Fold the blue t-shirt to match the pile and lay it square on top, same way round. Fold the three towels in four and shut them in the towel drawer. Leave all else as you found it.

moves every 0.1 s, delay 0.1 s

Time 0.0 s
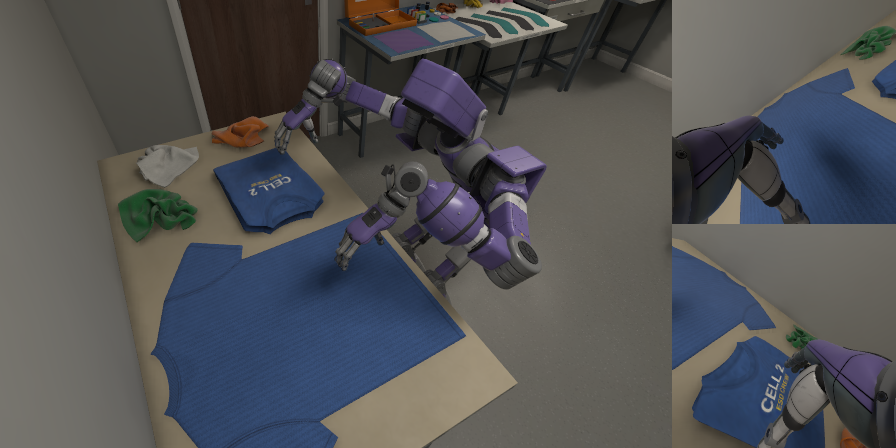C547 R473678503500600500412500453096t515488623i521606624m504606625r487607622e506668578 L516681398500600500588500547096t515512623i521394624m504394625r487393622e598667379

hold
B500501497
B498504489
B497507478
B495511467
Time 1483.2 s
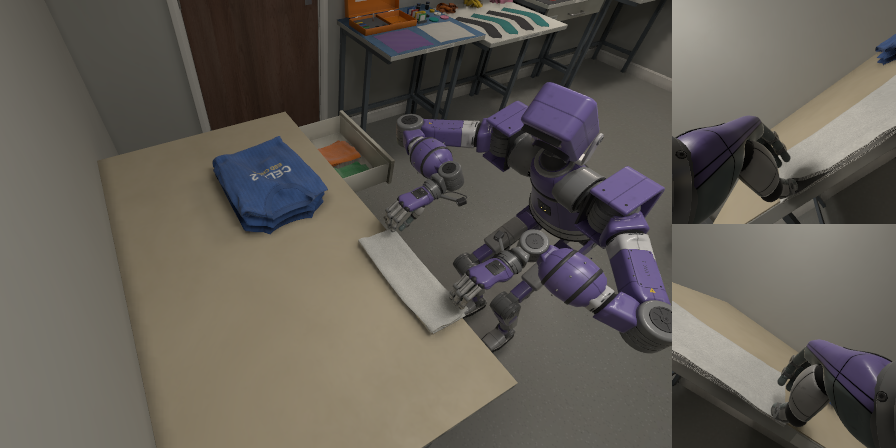C547 R550713448458588477423452459026t515526624i521568625m504568625r487568622e568690542 L583713386458588477577548542026t515474624i521433625m504432625r488432622e674688352

R501487500504500491500t500497500i500503500m500503500r500503500 L500487500504500492500m500498500r500497500
R501485500505500492500 L500485500504500492500t500503500i500498500m500498500
R500484500505500492500t500497500i500502500m500502500r500502500 L500484500504500492500i500498500m500497500r500498500
R499485500504500493500 L500485500504500493500m500498500
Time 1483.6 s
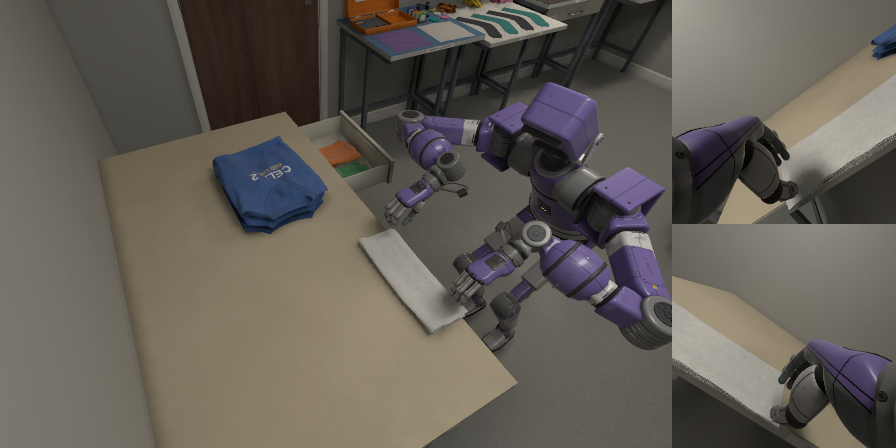C547 R550708448468593483418464456033t515523624i521571625m504571625r487571622e566684540 L583708387469593482582536544032t515477624i521430625m504430625r488429622e671684352

R499488500503500495500r500501500 L500487499503500495500t500501500
R500491500502500497500 L500491500502500496500i500499500r500499500
R500493500501500497500 L500493500
L500497500501500499500
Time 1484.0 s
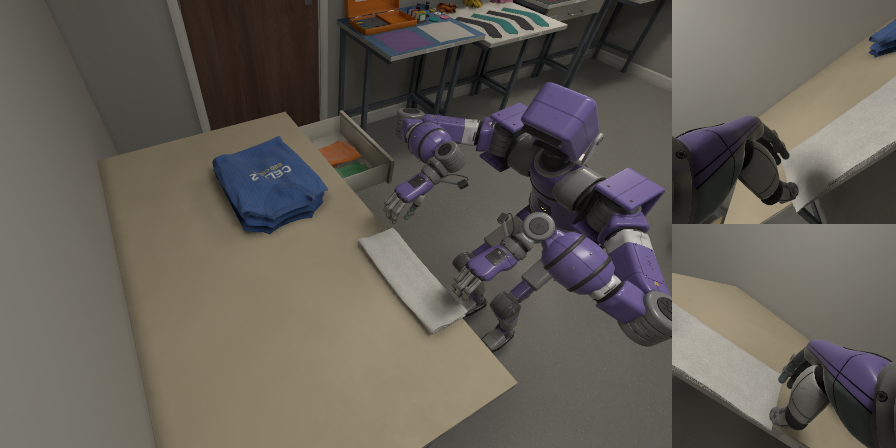C547 R550703448476596487415473454036t515521624i521572625m504572625r487573622e565680538 L584703387476596486585527546035t515478624i521428625m504428625r487427622e669680352

hold
hold
hold
B500502500
B500507500
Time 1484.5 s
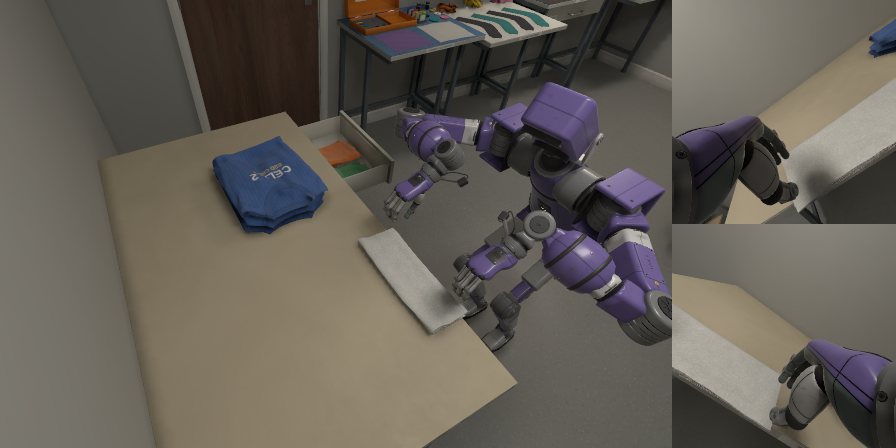C547 R550702448477597488415474454036t515521624i521572625m504572625r487573622e565680538 L584702387477596487585526546035t515478624i521428625m504428625r487427622e669680352

R501500499 B499514500
B499522500
B498529501
L500500499 B498533501
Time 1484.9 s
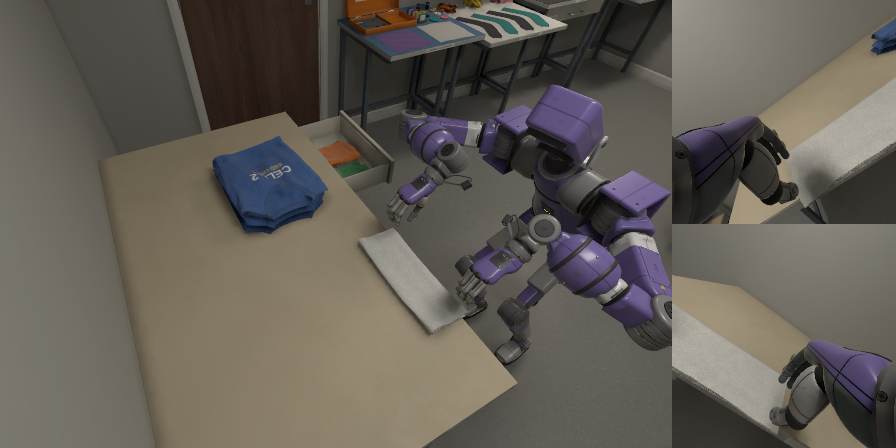C547 R553702444477597487415474454036t515521624i521572625m504572625r487573622e568680533 L586702383477596487585526546035t515478624i521428625m504428625r487427622e671680348

B498535500
B499533500
B499531500
B499525501
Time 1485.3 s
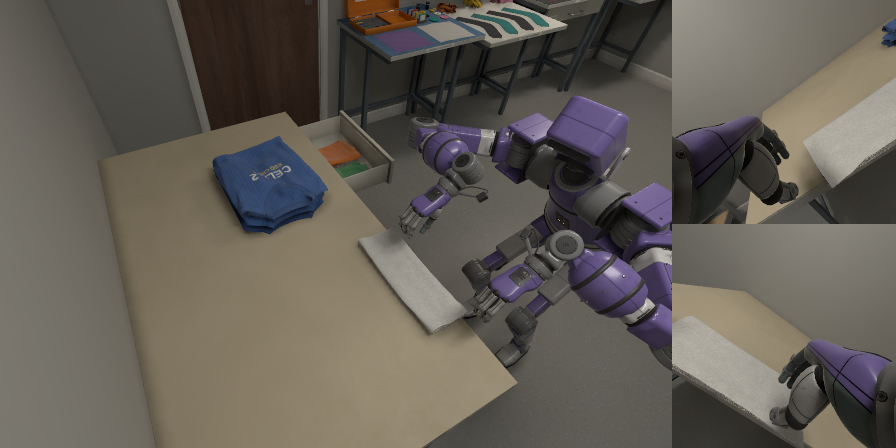C547 R560702432477597488415474454036t515521624i521572625m504572625r487573622e575680521 L593702370477596487585526546035t515478624i521428625m504428625r487427622e678680336

B498519500
B499511500
hold
hold
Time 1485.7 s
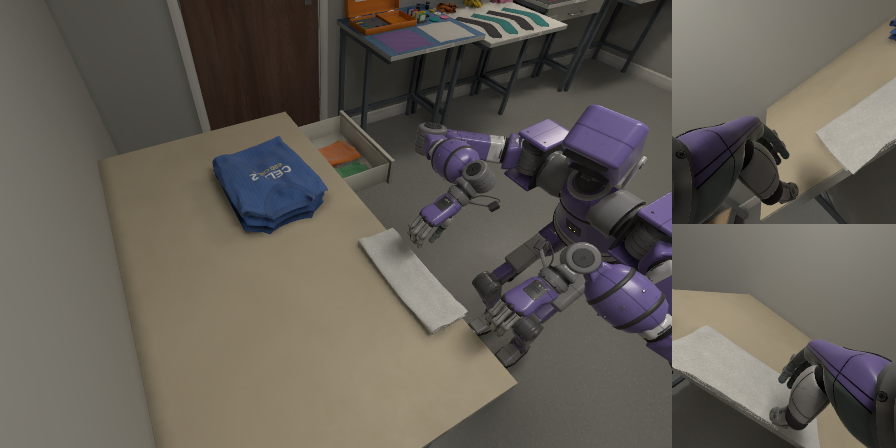C547 R565702424477597488415474454036t515521624i521572625m504572625r487573622e579680514 L598702363477596487585526546035t515478624i521428625m504428625r487427622e683680329

hold
hold
hold
hold
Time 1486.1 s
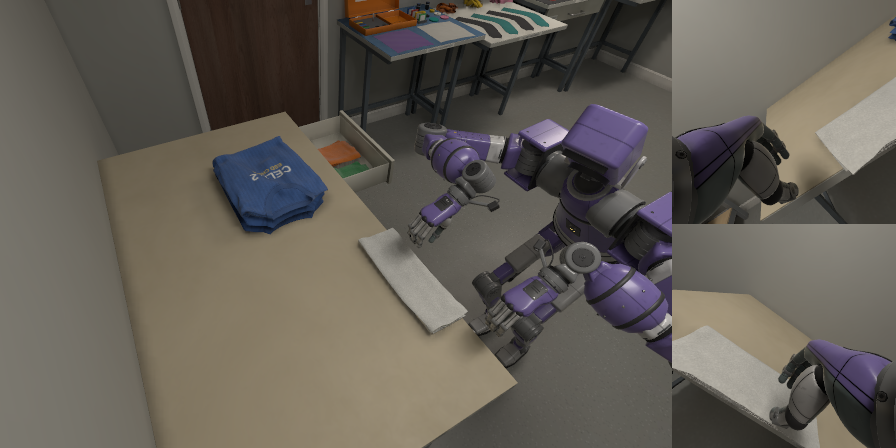C547 R565702425477597487415474454036t515521624i521572625m504572625r487573622e579680514 L598702363477596487585526546035t515478624i521428625m504428625r487427622e683680329

hold
R499500501500498500500 L500499499
R497501501501495500500t500499500i500501500m500501500r500501500 L500499497500500499500
R495502503502492499500 L499498494501500499500
R494502503502490499500t500498500i500502500m500501500r500501500 L498497492501500498500t500501500m500499500
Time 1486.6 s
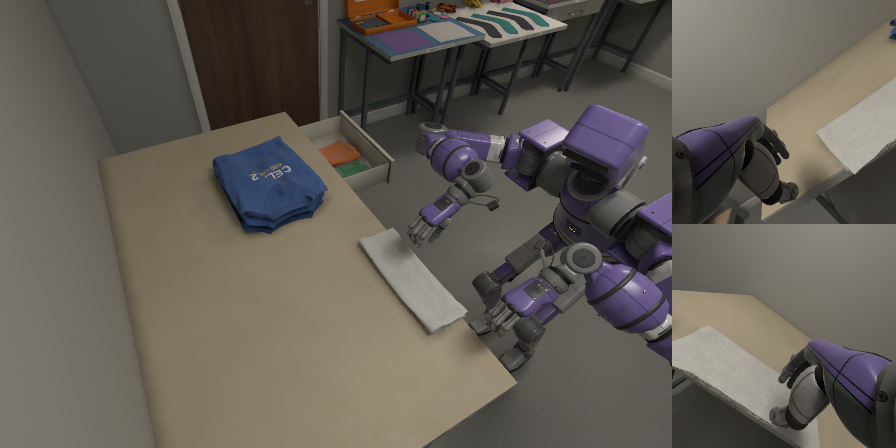C547 R564702425478597487416474452036t515521624i521572625m504572625r487573622e580680515 L598702363477597487585526546035t515478624i521428625m504428625r487427622e683680329

R492502504503487499500r500501500 L499496491501500498500
R491503504503484499500m500501500r500501500 L499495490501500498500
R490503505503483499500r500501500 L498495488502500498500
R490503505503483499500t501499500i500501500m500502500r500501500 L498496488502500498500i500499500r500499500
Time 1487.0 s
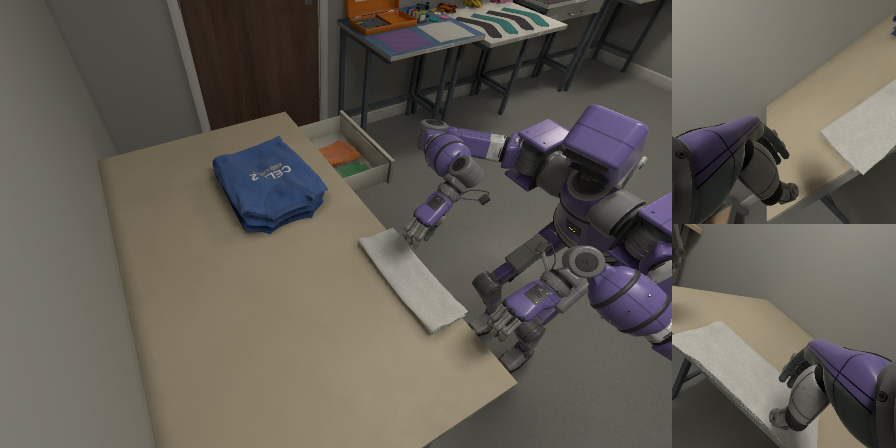C547 R561703426481598488426478436039t514520624i521574625m504574625r487574622e582680521 L597701359480597489586523546036t514479624i521428625m504427625r487427622e685679328

R490503505504483499500r500501500 L498496489501500498500
R489503505504483499500t500498500i500501500r500502500 L498496488501500497500
R489503505503483499500r500501500 L498495488501500497500
R490504505503484499500i500501500m500501500r500501500 L499496489501500498500t501501500m500499500
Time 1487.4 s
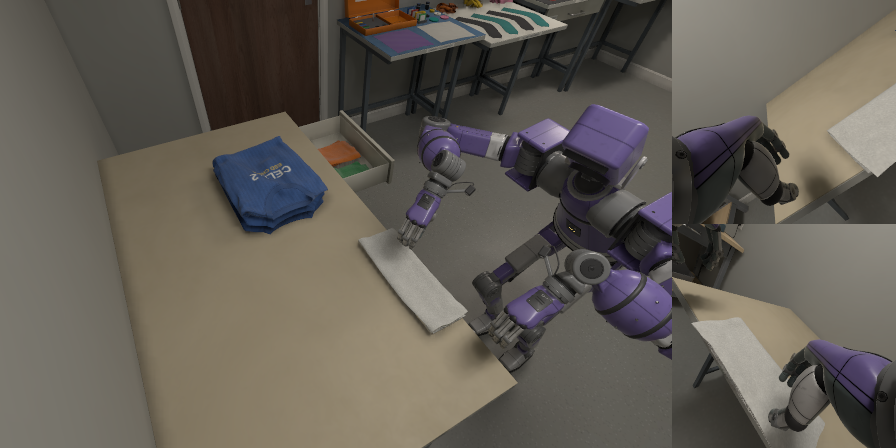C547 R557704428486598489444483419042t515519624i521575625m504575625r487576622e584680526 L597699354484598491586519547037t514479624i521427625m504427625r487426622e686678328

R490504505503483499500r500501500 L499496489501500498500
R490503505504483499500t500499500i500502500m500502500r500502500e500497501 L498496489501500497500
R490503505504483499500r500501500 L498495488502500497500
R490502504503484499500t500498500r500501500 L498495488502500498500t500501500i500499500
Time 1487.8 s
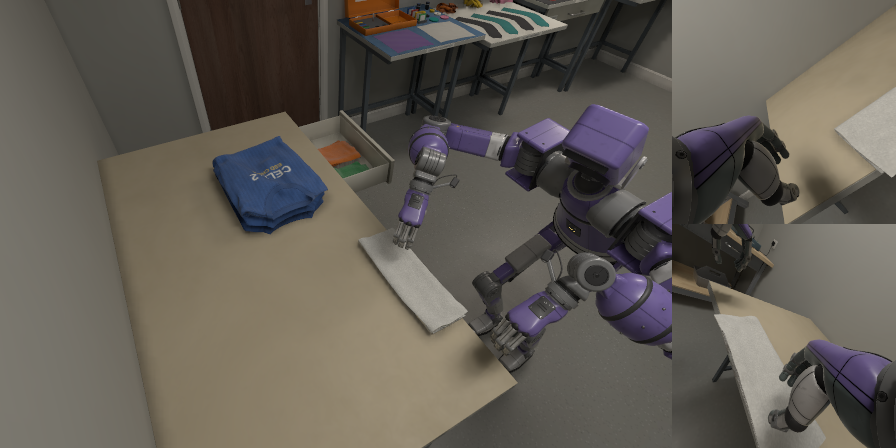C547 R553706430490599491464488408044t515517624i521576625m504577625r487577622e585680527 L596697350487599493587515547038t515480624i521427625m504426625r487426622e686677328

R491503504503484499500 L498496488501500498500
R491503504503483499500i500501500m500501500r500502500 L498496489501500498500
R490504505504483499500r500501500 L498496489501500497500
R490504504504483499500t500498500i500502500m500502500r500502500 L498496489501500497500r500499500
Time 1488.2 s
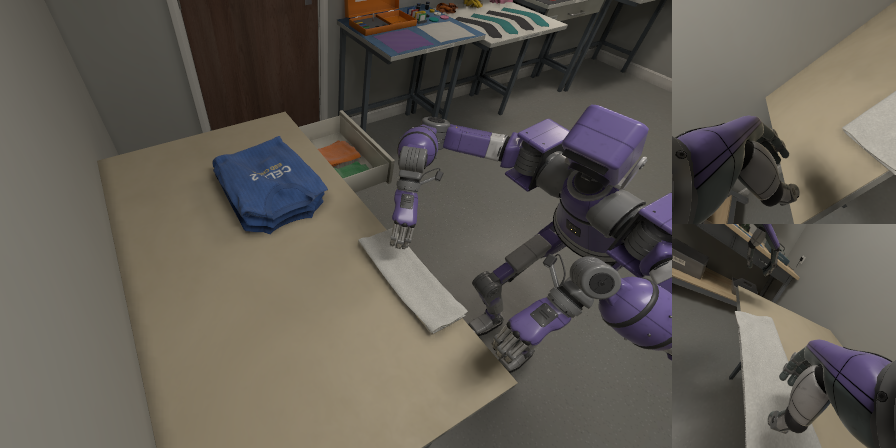C547 R550707432492599493483492402047t515516624i521577625m504578625r487578622e584681524 L596696346490599495588511547039t515480624i521426625m504426625r487426622e686676328

R490503505504483499500m500501500r500501500 L499496488501500498500
R491503505504483499500m500501500r500501500 L499495489501500498500
R491503504504484499500r500501500 L498495489501500498500
R490503504503484499500t500499500i499501500m500501500 L498496489502500497500t500501500m500499500
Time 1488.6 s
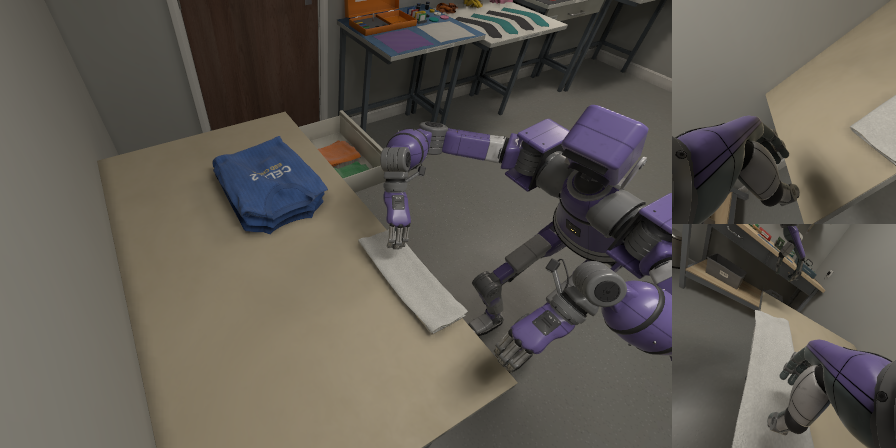C547 R546708434496600497511498401050t515514624i522579625m504579625r487580622e581682518 L595694340494600497588507547040t515481624i521426625m504426625r487425622e685675328

R490503504504484499500m500501500r500501500 L498496488e497494501
R490503504504484500500t500499500i500502500m500501500r500501500 L498496489501500498500e497494501
R492503504503485500500m500501500 L499496490501500498500e497495501
R493503504503488499500 L499497491501500498500
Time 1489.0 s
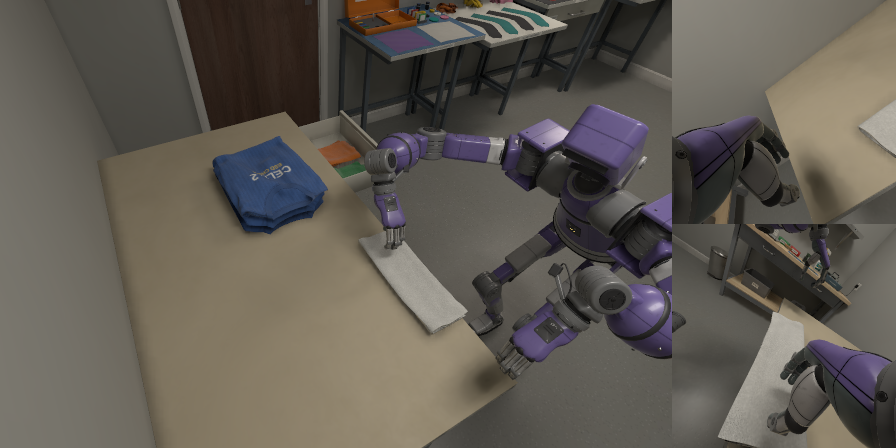C547 R542710436497600501531502405052t515513624i521580625m504580625r487581622e578681510 L594692336497600499588503547041t515481624i521426625m504425625r487425622e684674328

R495502502503491499500 L499498494
R497501501502494500500 L499499496500500499500
hold
R499500501500499500500
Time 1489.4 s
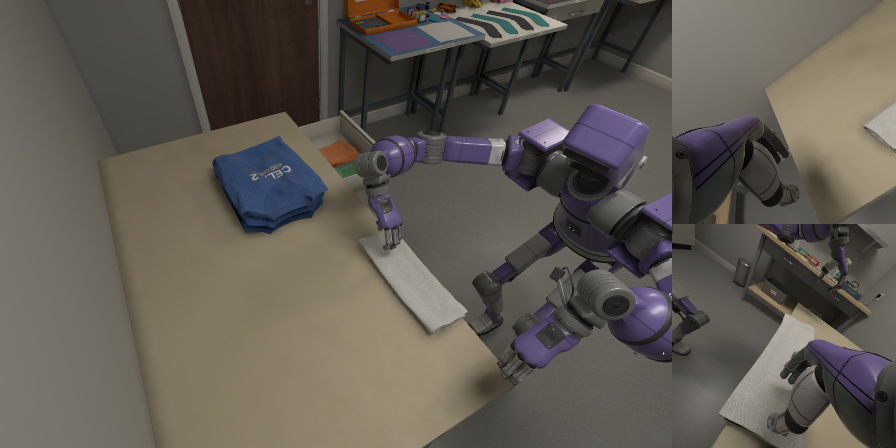C547 R540711437498600504546505412053t515513624i521581625m504581625r487581622e577680504 L594691333500600500588500547041t515481624i521426625m504425625r487425622e683673329

hold
hold
R500502499
R500505500
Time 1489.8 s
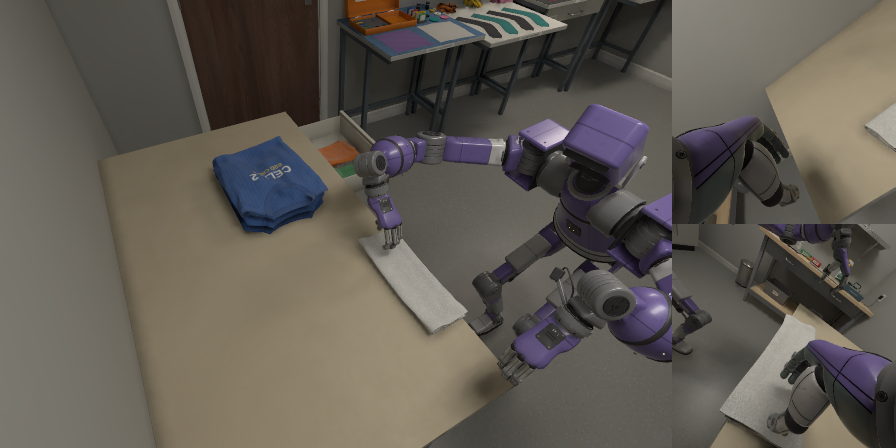C547 R539711438498600504547505412053t515513624i521581625m504581625r487581622e577680503 L594691333500600500588500547041t515481624i521426625m504425625r487425622e683673329

R500509500
R500511500
R500511499
R500511499
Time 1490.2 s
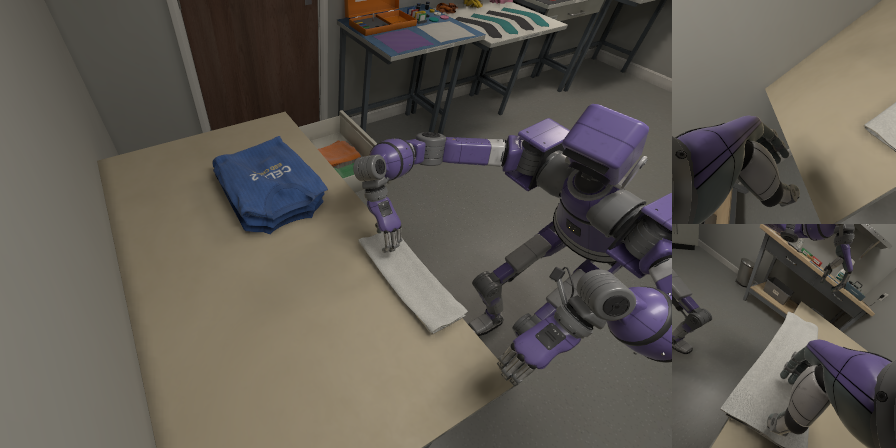C547 R539714437498600504547505412053t515513624i521581625m504581625r487581622e577681504 L594691333500600500588500547041t515481624i521426625m504425625r487425622e683673329

R500509499
R500507500501500501500
R500503500
R500501500500500500500
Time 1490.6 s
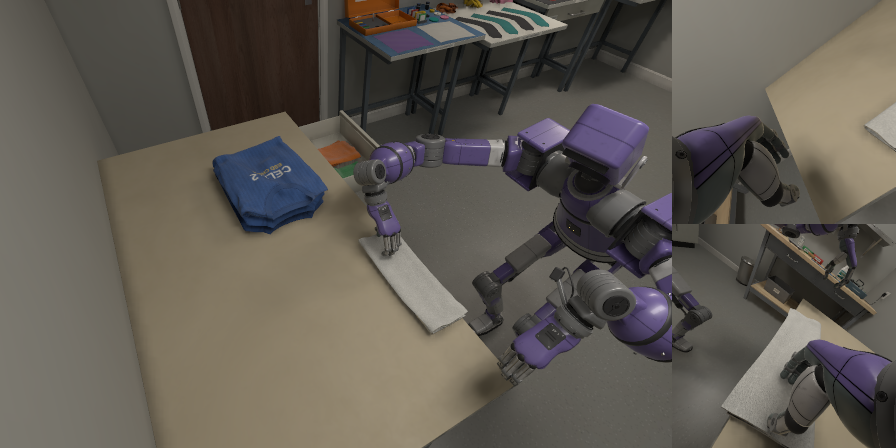C547 R539718437497600505547506412053t515513624i521581625m504581625r487581622e577683504 L594691333500600500588500547041t515481624i521426625m504425625r487425622e683673329

hold
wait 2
R500501500
R500503500
R500504500
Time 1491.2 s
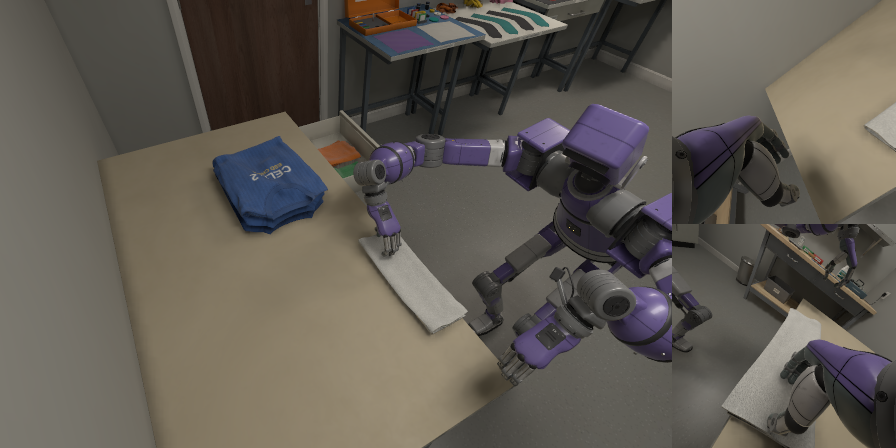C547 R539718437497600505547505412053t515513624i521581625m504581625r487581622e577683504 L594691333500600500588500547041t515481624i521426625m504425625r487425622e683673329

R500503500
R500503500
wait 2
R499503501t500501500i500500501r500498500
Ri500498501m500499501r500499500
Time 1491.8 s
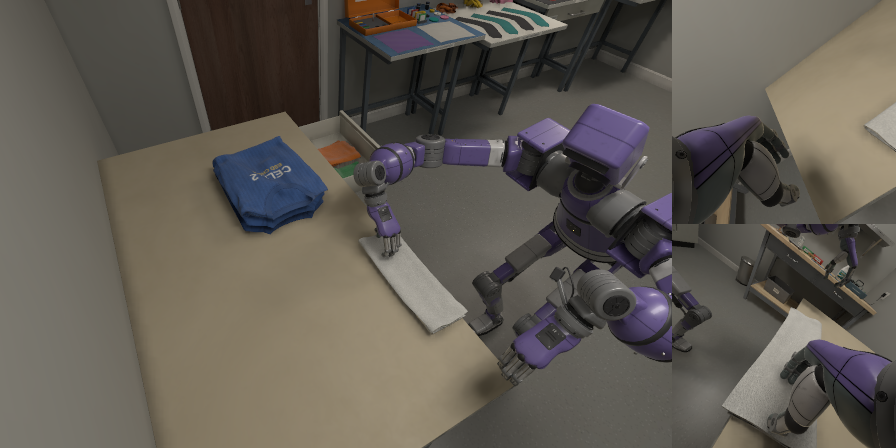C547 R539719437497600504547505412053t515513624i521581625m504581625r487581622e577684504 L594691333500600500588500547041t515481624i521426625m504425625r487425622e683673329

R499503502t500503500i500497500m500498500r500498500
R499504502t501505500m500499500r500495500
R498504503t501514499i500492499m500496500
R498503503t502521496i499488498m500494499r500496500
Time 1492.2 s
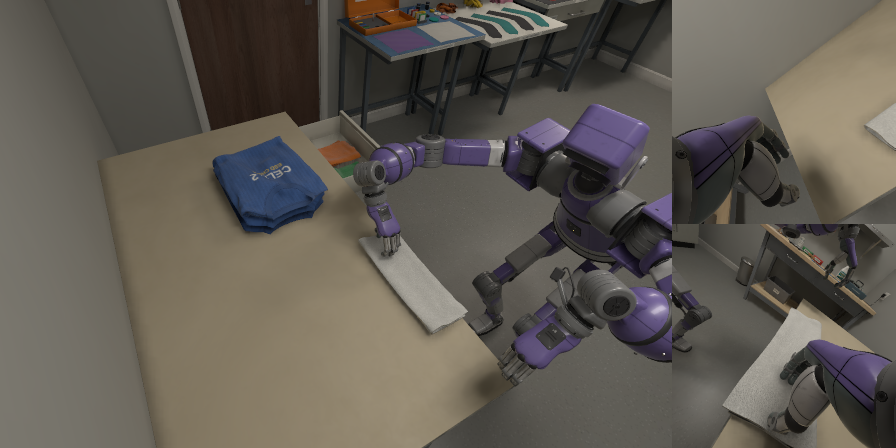C547 R539719437497600504547505412049t515515624i521580625m504580625r487579622e577684504 L594691333500600500588500547041t515481624i521426625m504425625r487425622e683673329

R498503504t501520496i499487498m500493499r500496500
Rt501514496i500489498m500493499r500495500
R499503503t500505499i500493499m500495500r500494500
R498503503t500498501i500497500r500494500
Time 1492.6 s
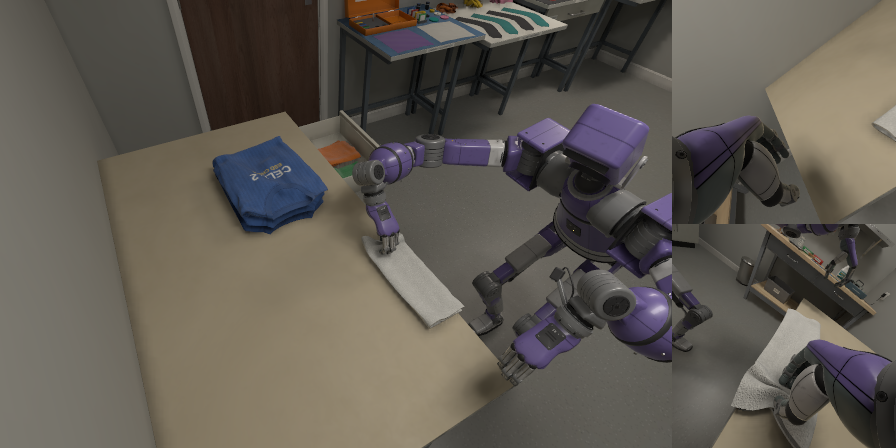C547 R539719438497600504547505412019t516537620i521568624m504572624r487573622e577684504 L594691333500600500588500547041t515481624i521426625m504425625r487425622e683673329

R498503503t499496502i500499501
R498504503t499494503i500500501m500500501r500499500
R498504503t499489503i500502501r500502500
R498504504t499489503i500503501r500503500
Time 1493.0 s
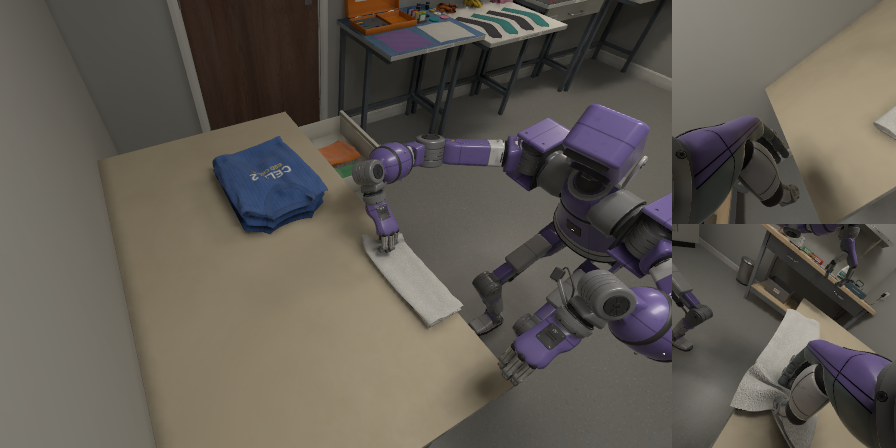C547 R538719439497600504547505412020t516533622i521567625m504570624r487567622e577684505 L594691333500600500588500547041t515481624i521426625m504425625r487425622e683673329

Rt499494502i500500501m500499501r500501500
R498504504t500503499i500499500m500500501r500496500
Rt501513497i500494499m500497500
R498504504t502520494i500490497m500495498r500496500
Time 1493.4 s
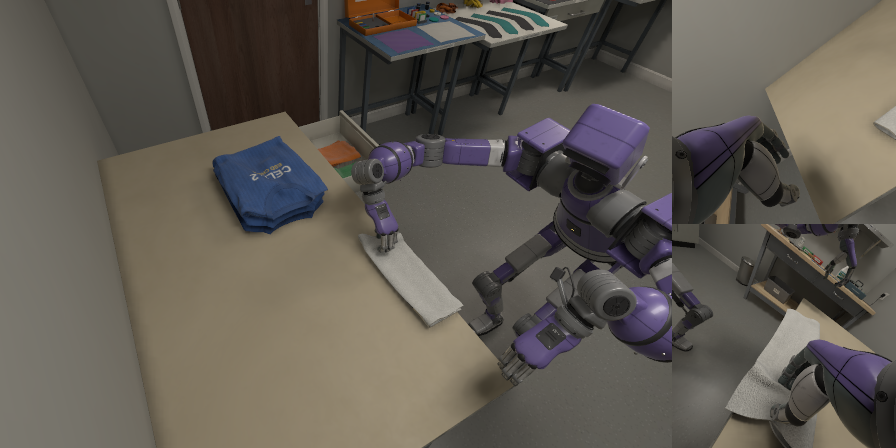C547 R538719439497600504547505412029t515525625i521569626m504571625r487569622e577684505 L594691333500600500588500547041t515481624i521426625m504425625r487425622e683673329

Rt502520494i500489497m500494498
R499503504
R499503503i500492498r500499500
R498504503t501510497i500491498m500497500r500498500
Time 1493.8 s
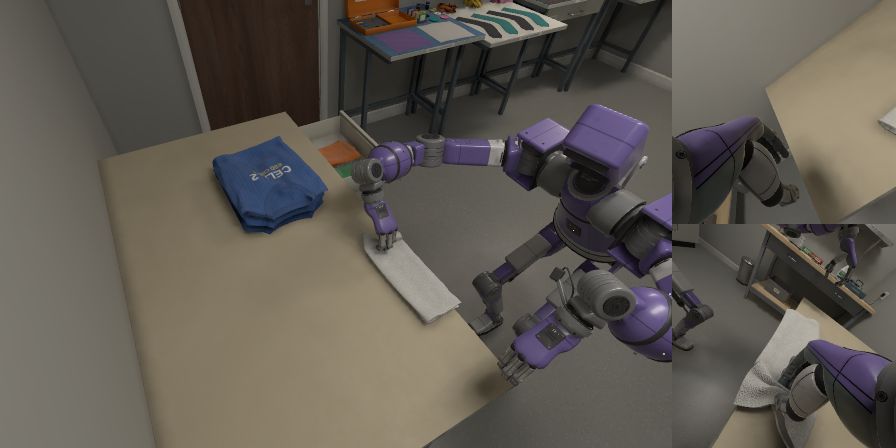C547 R538719440497600504547505412010t516540621i521564624m504566624r487565622e577684505 L594691333500600500588500547041t515481624i521426625m504425625r487425622e683673329

R498504503m500496500
Rt501510496r500498500
R499504504t501511496i499490497m500495499r500498500
R498504504i499489497
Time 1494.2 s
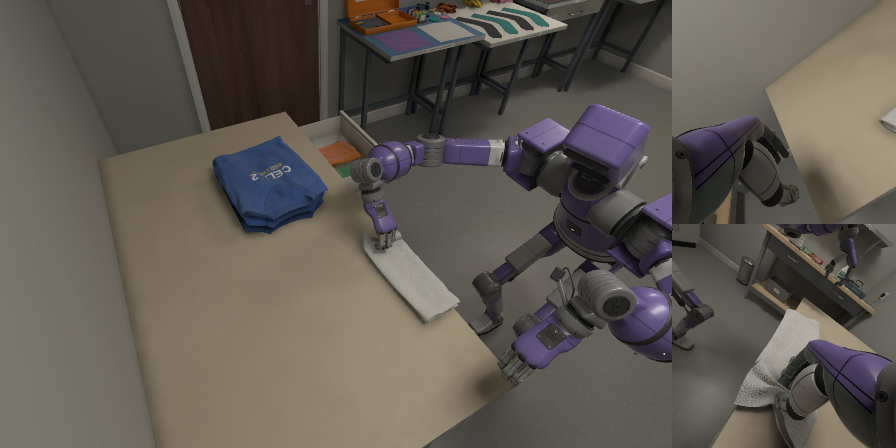C547 R537719441497600504547505412009t516541621i521564625m504565624r487563622e577684505 L594691333500600500588500547041t515481624i521426625m504425625r487425622e683673329

R498504504
R498504503t501512496r500499500
R498504504
Ri500489497m500495499r500498500
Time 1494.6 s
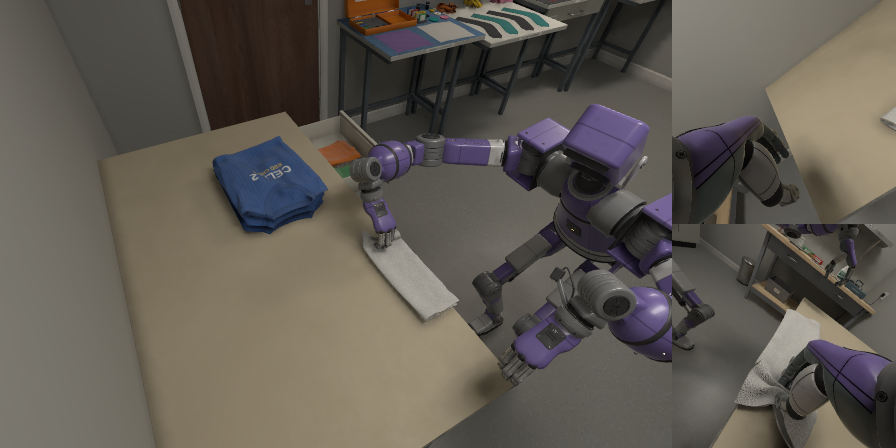C547 R537719442497600504547505412008t516541622i521563625m504565624r487561622e578684505 L594691333500600500588500547041t515481624i521426625m504425625r487425622e683673329

R498504504t501512495
Ri500488497
R498504504t501513495
Rr500499500
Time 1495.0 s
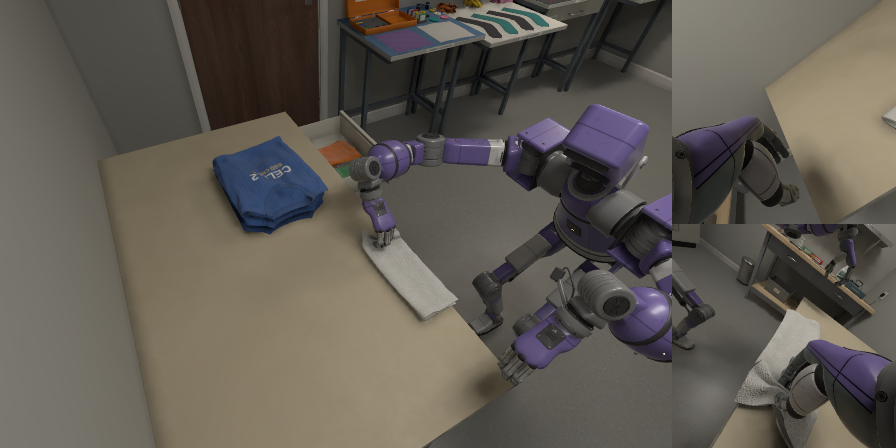C547 R536719443497600504547505412008t516541622i521563625m504564625r487560622e578684506 L594691333500600500588500547041t515481624i521426625m504425625r487425622e683673329

Ri499488496m500495498
Rr500498500
hold
R499503501
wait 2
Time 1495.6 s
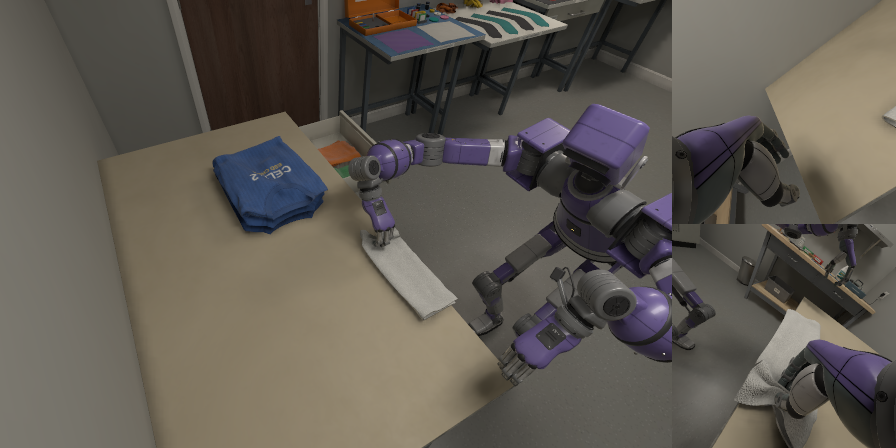C547 R536719443497600504547505412008t516541622i520563625m504564624r487559622e578684506 L594691333500600500588500547041t515481624i521426625m504425625r487425622e683673329

R500500500500500500500
hold
R499499501501500500500
R499497501
R500495501
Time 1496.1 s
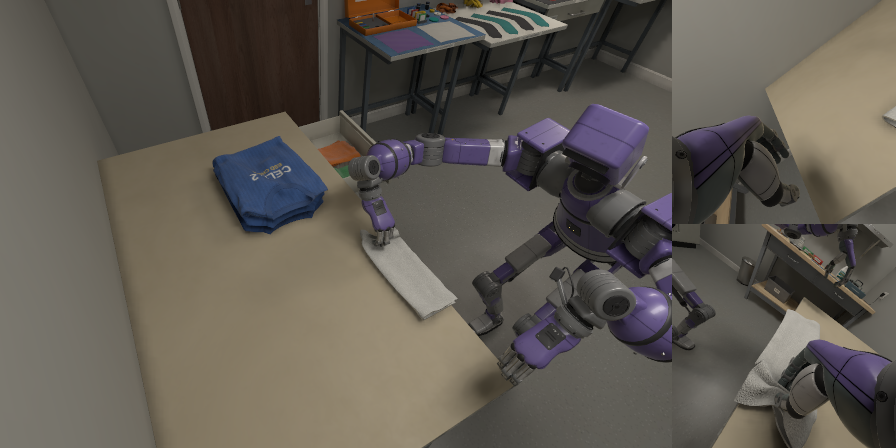C547 R536718443497600504547505412008t516541622i520563625m504563624r487559622e578683506 L594691333500600500588500547041t515481624i521426625m504425625r487425622e683673329

R500494500
R500494500
hold
hold
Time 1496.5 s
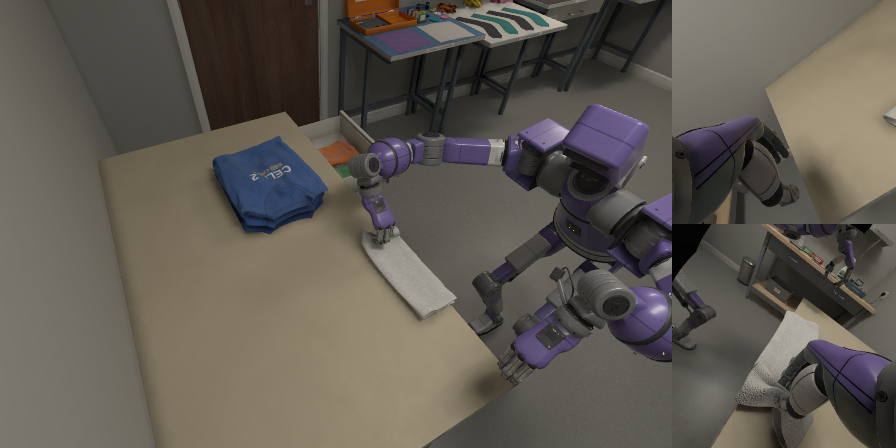C547 R536716443497600505547506412008t516540622i520563625m504563624r487559622e577682505 L594691333500600500588500547041t515481624i521426625m504425625r487425622e683673329

hold
R501496499
R502492498
R503487496501500501500
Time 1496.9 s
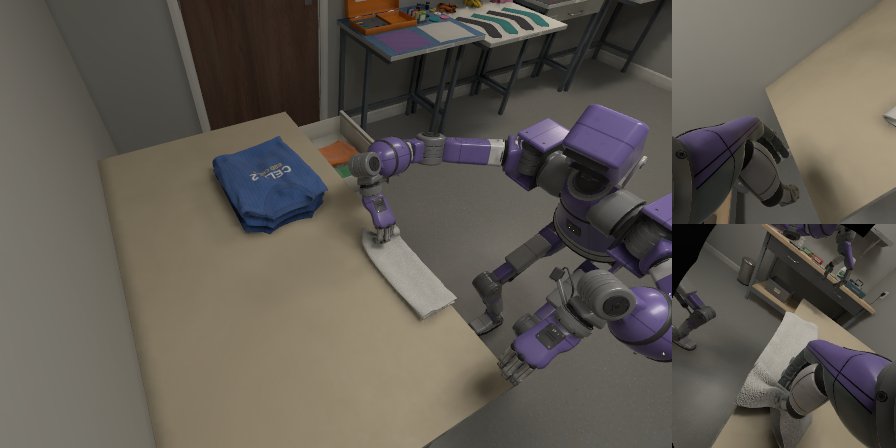C547 R536715443497600505547506412008t516540622i520563625m504563624r487559622e577682505 L594691333500600500588500547041t515481624i521426625m504425625r487425622e683673329

R503483494502500501500
R505478490503500501500
R507476487503500502500t501514494
R509475484504500502500
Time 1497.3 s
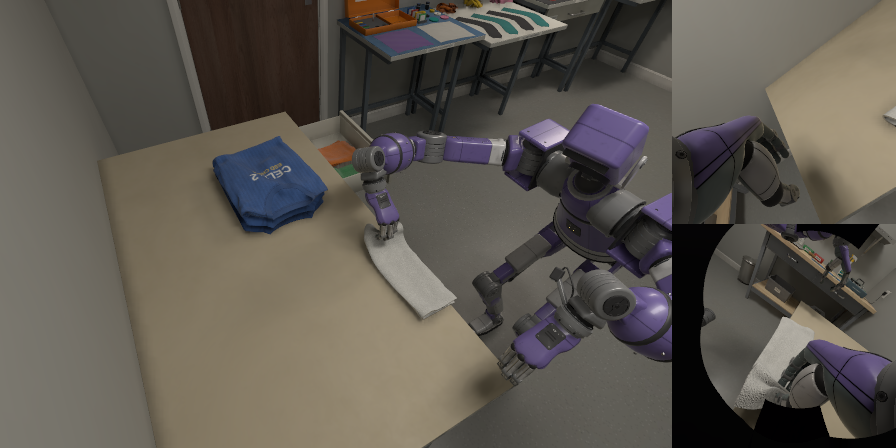C547 R538708440496600508547509412008t516540622i520563625m504563624r487559622e577679503 L594691333500600500588500547041t515481624i521426625m504425625r487425622e683673329

R510477483504500502500
R511480480504500502500m501495499
R513483479505499503500
R514488477506499504500e500487483
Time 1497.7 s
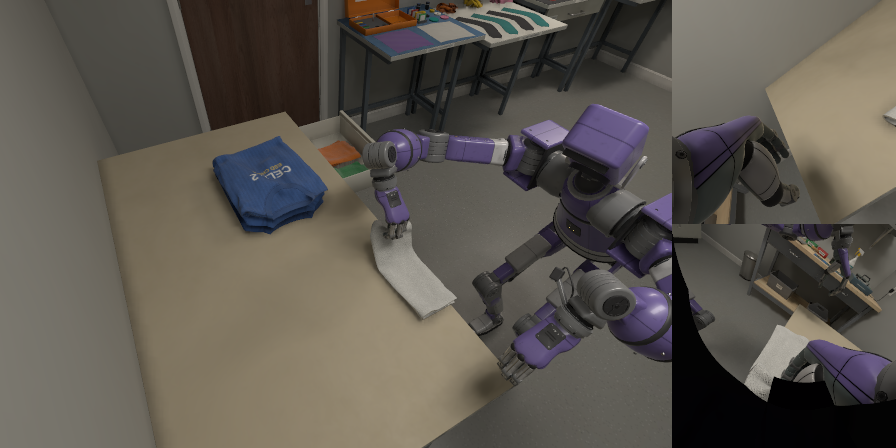C547 R542699433493599513547515413007t516540622i520563625m504563624r487559622e576674497 L594691333500600500588500547041t515481624i521426625m504425625r487425622e683673329

R515491474507499504500i500488496e500486478
R515494473508499504500t501515494e502488477
R516497473508499504500
R516501474509499505500
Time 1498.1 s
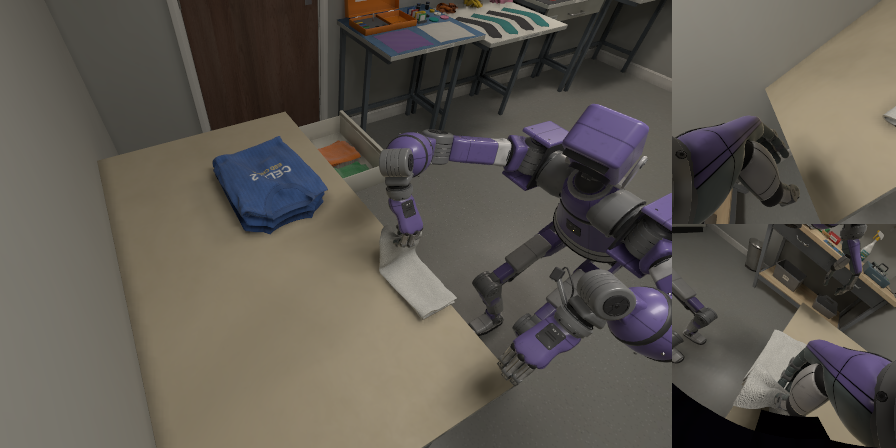C547 R548695423487596524547527416007t516540623i521562625m504562624r487558622e576669488 L594691333500600500588500547041t515481624i521426625m504425625r487425622e683673329

R516505475509499506500
R515509475510498506500
R515513476510498506500
R513516478510499506500
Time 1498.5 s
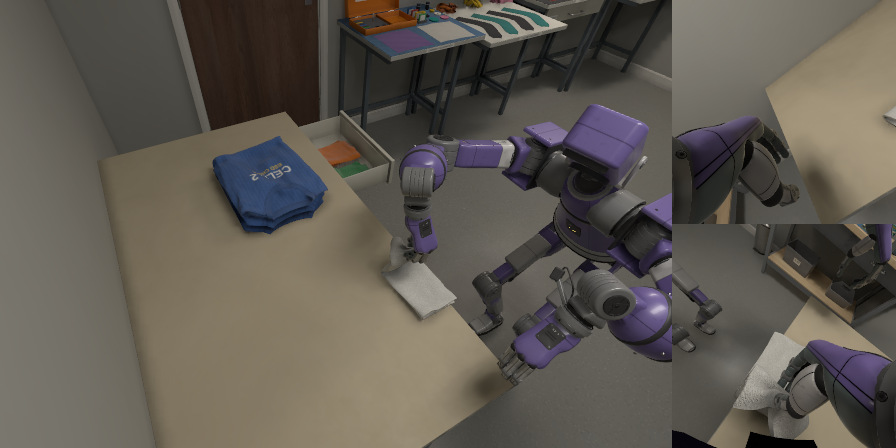C547 R554697413479591536546542422007t516539623i521561625m504562624r487558622e577666477 L594691333500600500588500547041t515481624i521426625m504425625r487425622e683673329

R513517480510499506500i500489497
R512517481510499506500
R511516482510499506500m500496499r500499499
R509513484509499506500t501516493i499489496
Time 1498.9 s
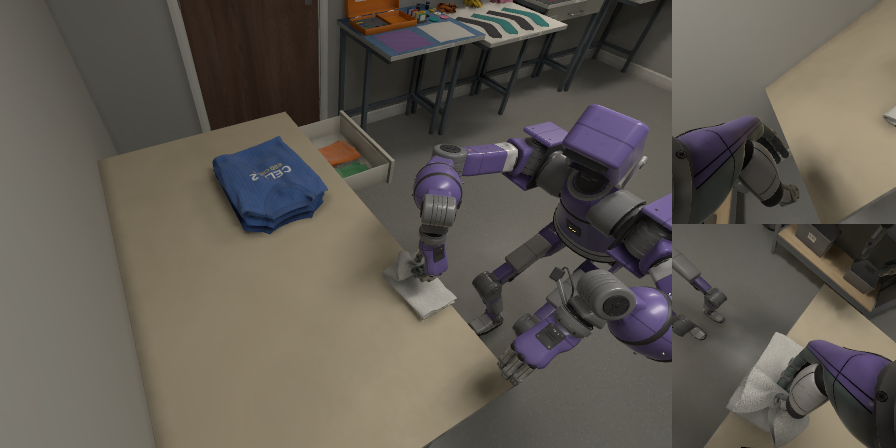C547 R559704405471583548542556429006t516539623i521561625m504561624r487558622e580667466 L594691333500600500588500547041t515481624i521426625m504425625r487425622e683673329

R507510486507499505500r500499500
R505506489505499504500t501517493
R504504493504500503500
hold
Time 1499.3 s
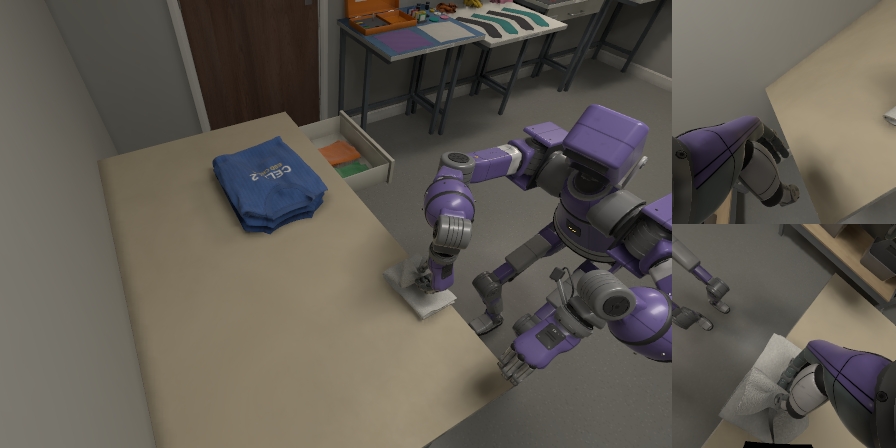C547 R561707400465575556539566436006t516540623i520560625m504561624r487557622e584667457 L594691333500600500588500547041t515481624i521426625m504425625r487425622e683673329

R501500499m500496498
hold
hold
hold
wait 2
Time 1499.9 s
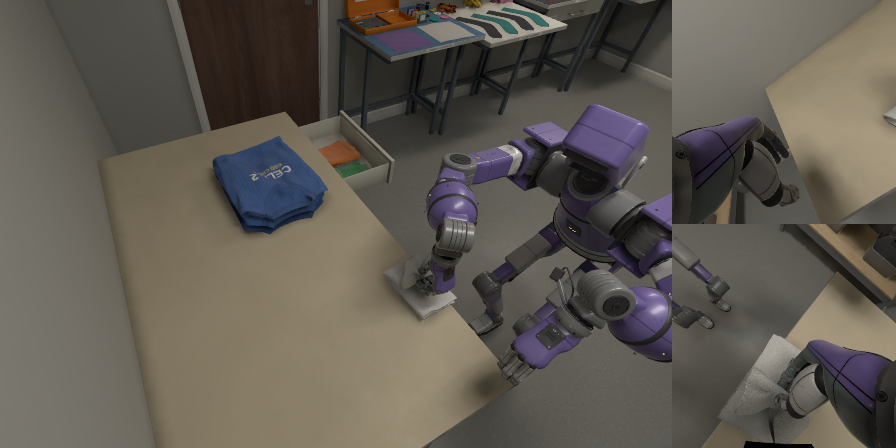C547 R561707400465575557539567436006t515540623i520560625m504560624r487557622e584667455 L594691333500600500588500547041t515481624i521426625m504425625r487425622e683673329

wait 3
Rt502516494m500496499
Rt501511496i500492498m500497500r500501500
Rt500499500i500498500m500501501r500504500
R500500499t500491501i501503500m500503500r500507500
Rt500491501i501503500m500503500
Rt500492501i500503500m500503500
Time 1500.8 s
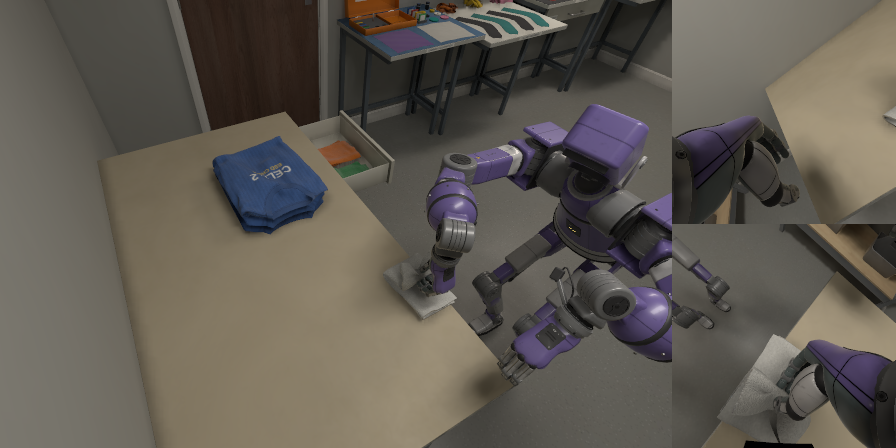C547 R561707400465575557539567436014t515534624i521562625m504563625r487563622e584667455 L594691333500600500588500547041t515481624i521426625m504425625r487425622e683673329

Ri500503500r500502500
R500500500501500499500t500496500i500504500m500503500r500504500
Rt500498500i500503500r500503500
R500500499500500500500t500496500i500505500m500505500r500505500
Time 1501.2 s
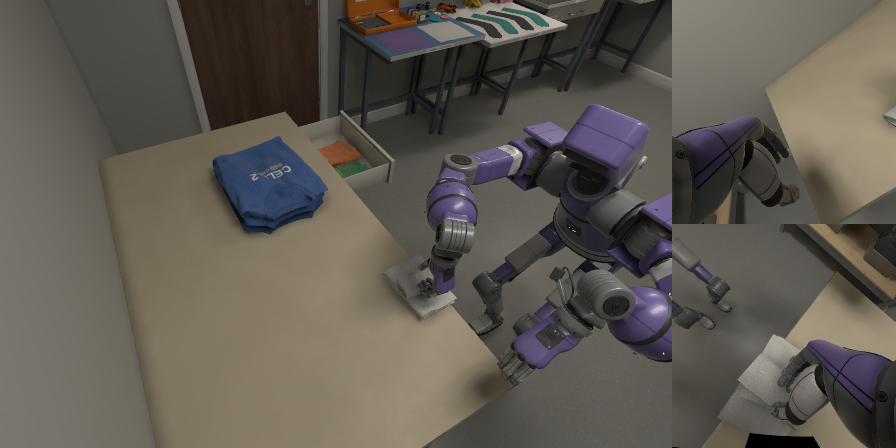C547 R562707400466574557539567437024t515527624i521566625m504566625r487567622e585667455 L594691333500600500588500547041t515481624i521426625m504425625r487425622e683673329

R500500499t500498500i500502500m500503500r500502500
R501499499t500494500i500506500m500506500r500506500
R501499499t500497500i500502500m500502500r500502500
R501499499t500493500i500506500m500507500r500507500
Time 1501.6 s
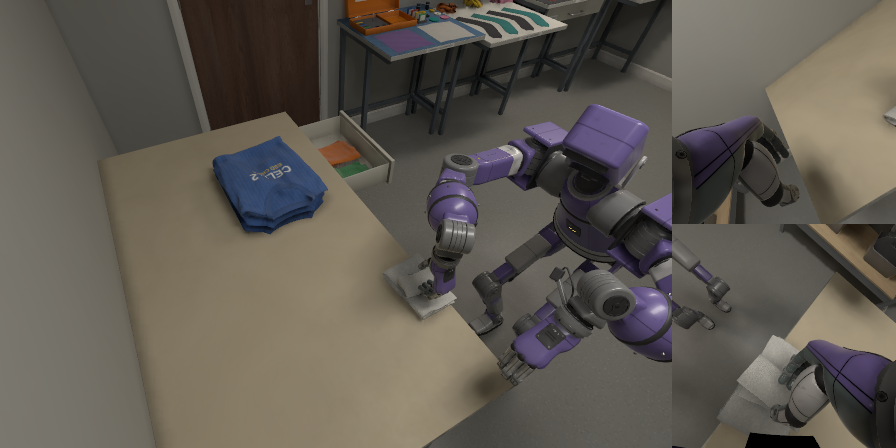C547 R562707399465574557539567437031t515524624i521570625m504570625r487571622e585667454 L594691333500600500588500547041t515481624i521426625m504425625r487425622e683673329

R500499498t500498500i500502500m500502500r500502500
R501497496498500499500t500493500i500507500m500507500r500507500
R503496494497501497500t500498500i500502500m500502500r500502500e502496499
R505493492496501497500t500493500i500506500m500506500r500506500
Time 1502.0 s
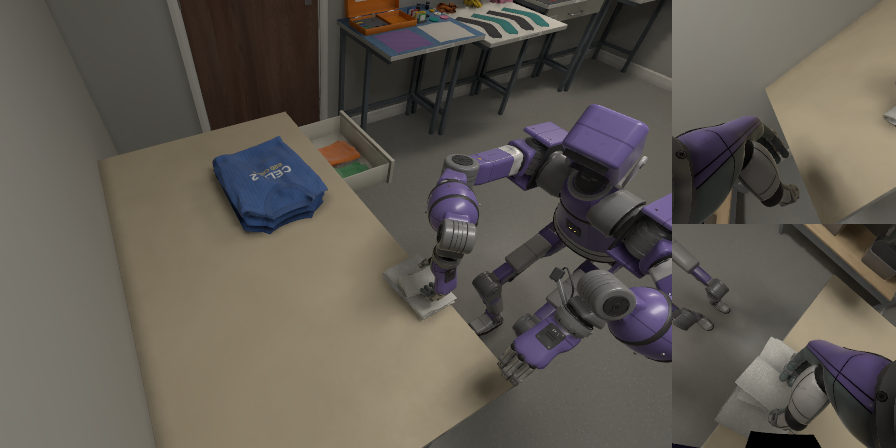C547 R562706398466576556539565435045t515517624i521577625m504577625r487578622e585667454 L594691333500600500588500547041t515481624i521426625m504425625r487425622e683673329

R506491489495501497500t500498500i500502500m500502500r500502500
R507489488494501497500t500493500i500507500m500506500r500507500
R505489490494501496500t500498500i500502500m500502500r500502500
R502489495492501496500t500493500i500506500m500506500r500506500
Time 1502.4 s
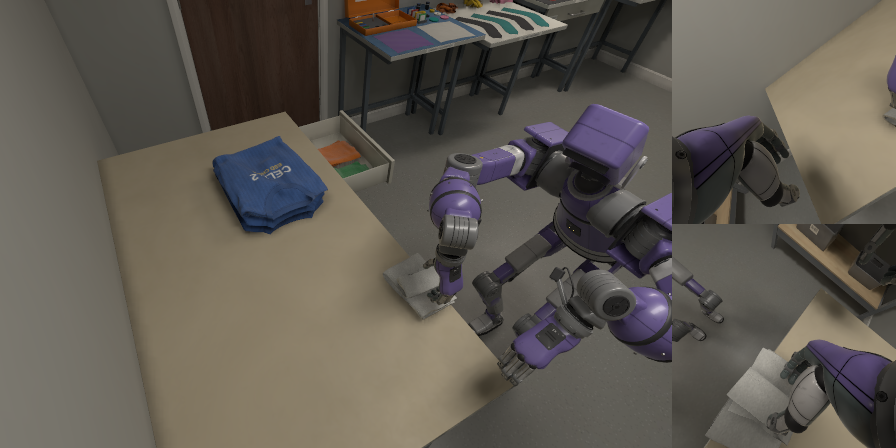C547 R565703393471581551541559430056t515512625i521583625m504582625r487583622e586665452 L594691333500600500588500547041t515481624i521426625m504425625r487425622e683673329

R500490499491501495500t500498500i500502500m500502500r500502500
R499491502490501494500t500494500i500506500m500506500r500506500
R498492502490501494500t500498500i500502500m500502500r500502500
R498492503489501494500t500494500i500505500m500506500r500505499
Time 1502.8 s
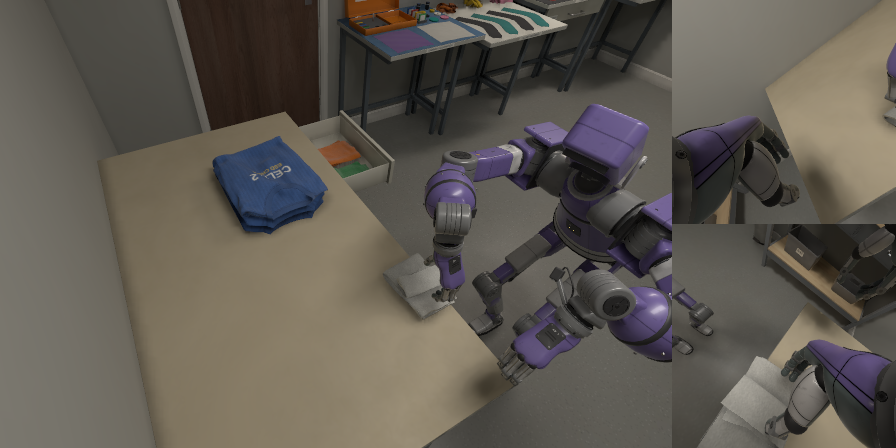C547 R565699392478589540544546423066t515507625i521588625m504587625r487588622e585665456 L594691333500600500588500547041t515481624i521426625m504425625r487425622e683673329

R497492504489501494500t500497500i500502500m500503500r500502499
R497493505489501494500t500495500i500505500m500505500r501505500
R496494506490501494500i500503500
R496494506491501495500t500496500i500504500m500504500r500504500
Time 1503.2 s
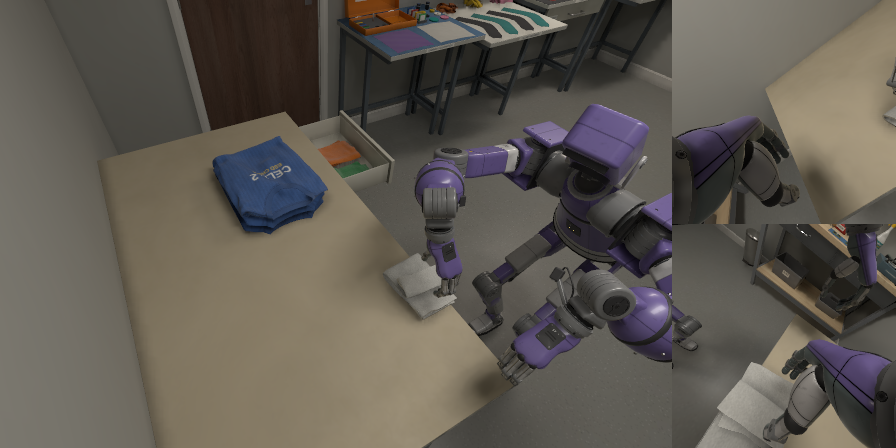C547 R564696393485595526546530416076t515502625i521592625m504592625r488593622e581667463 L594691333500600500588500547041t515481624i521426625m504425625r487425622e683673329

R496496506493500496500t500497500i500503500r500503500
R497498504495500497500e497501512
R497499504496500497500
hold
